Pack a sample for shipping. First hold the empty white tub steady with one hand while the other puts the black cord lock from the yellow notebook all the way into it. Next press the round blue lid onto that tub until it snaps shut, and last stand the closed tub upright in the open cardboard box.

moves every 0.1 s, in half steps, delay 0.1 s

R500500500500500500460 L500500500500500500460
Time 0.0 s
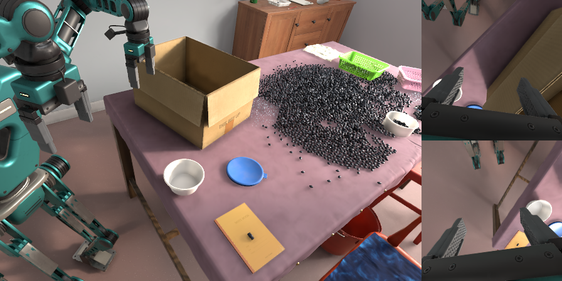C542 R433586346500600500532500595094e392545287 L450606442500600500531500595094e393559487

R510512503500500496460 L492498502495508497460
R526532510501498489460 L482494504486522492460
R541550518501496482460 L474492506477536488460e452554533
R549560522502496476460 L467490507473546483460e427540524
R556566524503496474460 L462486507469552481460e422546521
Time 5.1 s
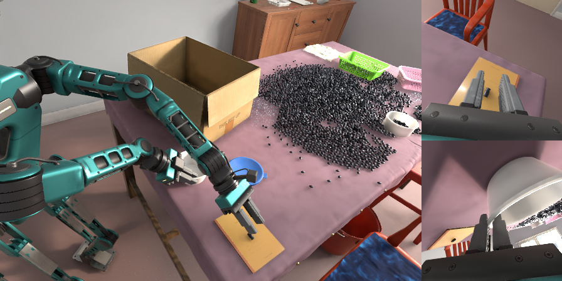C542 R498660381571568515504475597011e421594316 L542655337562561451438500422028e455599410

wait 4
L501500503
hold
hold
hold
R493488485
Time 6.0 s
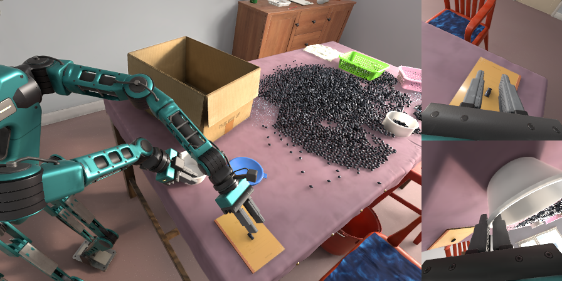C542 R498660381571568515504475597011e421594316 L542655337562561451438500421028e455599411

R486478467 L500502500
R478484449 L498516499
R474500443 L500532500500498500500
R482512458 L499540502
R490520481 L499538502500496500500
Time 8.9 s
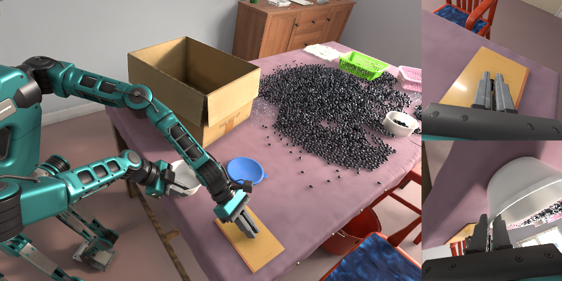C542 R492660368571568515504475597011e420590303 L542662338563562453440500420009e455603409

L454438543509506509500
L435456560511508513500
L422480571515510515500
L417492577515512518500
L416494579515512518500
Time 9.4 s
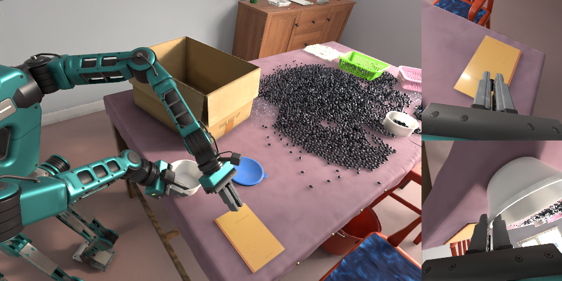C542 R492660368571568515504475597011e420591303 L524652354552573456434501425009e455584433

L416492579515510518500e475478591
L416492579515510518500
L417492577515512518500
L417494577515512518500
L422502571514510517500
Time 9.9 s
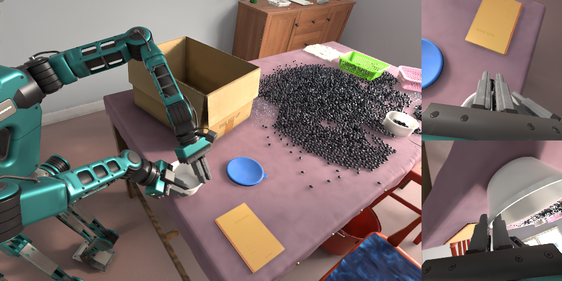C542 R492660368571568515504475597011e420591303 L502649376536585463427501432009e446580457

L431518563513508514500e472514555
L457544540509506509500e487526532
L484564516
L496566503
L499556502
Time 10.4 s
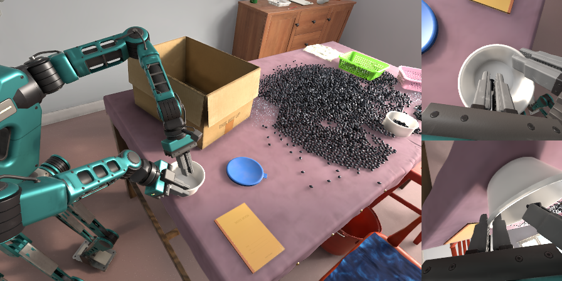C542 R492660368571568515504475597011e420591303 L492661384529590466424500435009e444585464

L499542502
L500528500
L500514500
hold
L500500500
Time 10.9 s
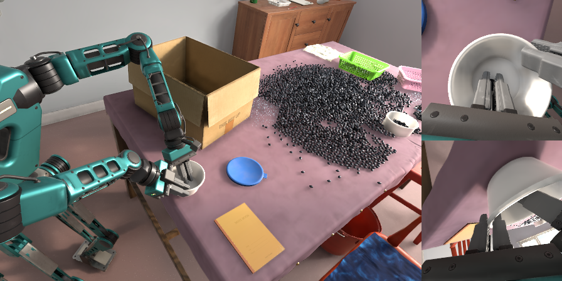C542 R492660368571568515504475597011e420591303 L492668385529590466424500435009e445588463

hold
L500500500500500500510
L500500500500500500509
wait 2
L500496500
L500476500
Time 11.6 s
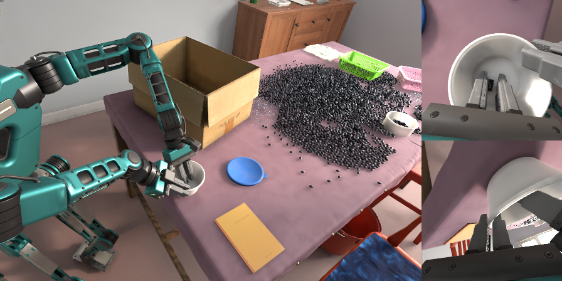C542 R492660368571568515504475597011e420591303 L492668385529590467424500435018e445588463

L501452498
L503428499e489468508
L511418501500496500540
L543440510497484494540
L576474519494472485540
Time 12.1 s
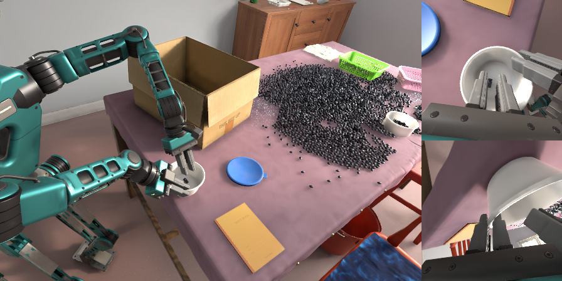C542 R492660368571568515504475597011e420591303 L494651385531589467426500433019e442582465

L597502523493466483540
R500500500500500500515 L601514523493464483540e519510474
L603518524492464482540e523512467
R498496499 L602520526492464482535e521514466
R490478497500498500500 L601520528492462482500
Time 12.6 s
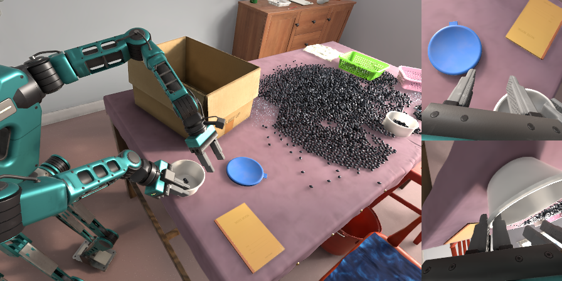C542 R492660368571568515504475597019e420590303 L521653391553581475452505412064e447585457

R480456491502496501500 L602518526493462480500
R469448478506486501500 L600518525493462480500
R461452467512476500500 L599520527493464480500
R460464460516470500500 L597518526492464482500
R460474460517466502500 L593516526493466483500
